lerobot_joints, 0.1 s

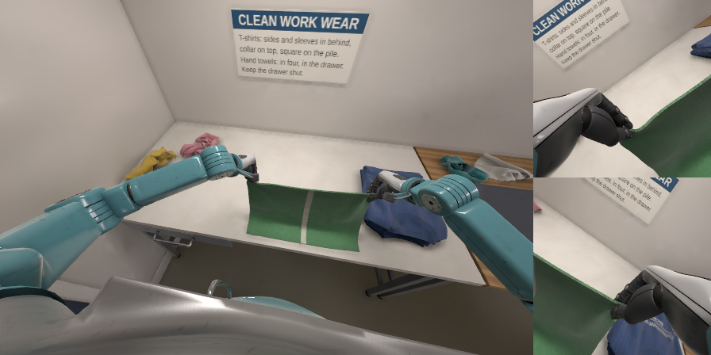R joints 23 49 -30 111 35 -62 42, 487 -264 1045, 7 18 -98, 100 0 7, 0, tips 16 38 124, 22 50 125, 4 49 126. L joints 44 38 -59 110 24 -70 64, 489 131 1045, 6 -17 -98, -100 1 -6, 0, tips 13 -40 124, 22 -49 125, 5 -49 125. Torso joints 477. Base. Head 10 50. Camera 100 13 1529, 63 11 -77, 18 -98 0
{"right_j1.pos": 23.4, "right_j2.pos": 48.6, "right_j3.pos": -30.2, "right_j4.pos": 110.9, "right_j5.pos": 35.2, "right_j6.pos": -62.3, "right_j7.pos": 42.2, "right_grip.pos": 0, "right_thumb_x.pos": 16.2, "right_thumb_y.pos": 38.2, "right_thumb_z.pos": 124.2, "right_index_x.pos": 21.8, "right_index_y.pos": 49.5, "right_index_z.pos": 125.4, "right_middle_x.pos": 3.8, "right_middle_y.pos": 48.5, "right_middle_z.pos": 125.9, "left_j1.pos": 43.8, "left_j2.pos": 38.1, "left_j3.pos": -59.0, "left_j4.pos": 110.4, "left_j5.pos": 24.5, "left_j6.pos": -70.4, "left_j7.pos": 64.2, "left_grip.pos": 0, "left_thumb_x.pos": 12.6, "left_thumb_y.pos": -39.7, "left_thumb_z.pos": 124.0, "left_index_x.pos": 22.0, "left_index_y.pos": -49.4, "left_index_z.pos": 125.4, "left_middle_x.pos": 4.9, "left_middle_y.pos": -48.9, "left_middle_z.pos": 124.8, "t1.pos": 476.8, "forward.pos": 0.0, "left.pos": 0.0, "turn_left.pos": 0.0, "pan.pos": 10.1, "tilt.pos": 50.0}

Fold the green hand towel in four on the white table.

{"right_j1.pos": 26.9, "right_j2.pos": 44.9, "right_j3.pos": -31.9, "right_j4.pos": 103.9, "right_j5.pos": 33.9, "right_j6.pos": -60.2, "right_j7.pos": 39.5, "right_grip.pos": 0, "right_thumb_x.pos": 19.9, "right_thumb_y.pos": 74.8, "right_thumb_z.pos": 104.1, "right_index_x.pos": 17.4, "right_index_y.pos": 22.9, "right_index_z.pos": 111.3, "right_middle_x.pos": 5.3, "right_middle_y.pos": 35.1, "right_middle_z.pos": 117.7, "left_j1.pos": 44.9, "left_j2.pos": 35.7, "left_j3.pos": -59.4, "left_j4.pos": 103.6, "left_j5.pos": 23.3, "left_j6.pos": -65.9, "left_j7.pos": 62.9, "left_grip.pos": 0, "left_thumb_x.pos": 20.1, "left_thumb_y.pos": -75.7, "left_thumb_z.pos": 104.3, "left_index_x.pos": 18.1, "left_index_y.pos": -25.0, "left_index_z.pos": 112.0, "left_middle_x.pos": 4.7, "left_middle_y.pos": -37.8, "left_middle_z.pos": 118.3, "t1.pos": 476.3, "forward.pos": 0.0, "left.pos": -0.1, "turn_left.pos": 0.0, "pan.pos": 10.1, "tilt.pos": 50.0}
